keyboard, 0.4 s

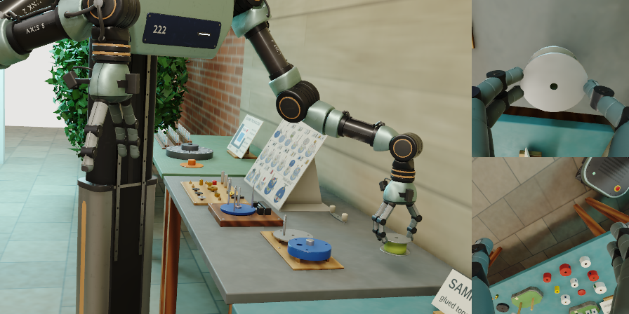R -193 170 894, 2 100 -2, 23 1 97, 126, tips 0 -75 146, 12 74 147, -12 74 147. L 445 426 1397, 0 100 0, 95 0 32, 66, tips 0 46 145, 12 -37 147, -12 -38 147. Base. Camera 519, 1 18 98, 100 -7 0

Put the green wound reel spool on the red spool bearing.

L> a85 r44 s15 x15
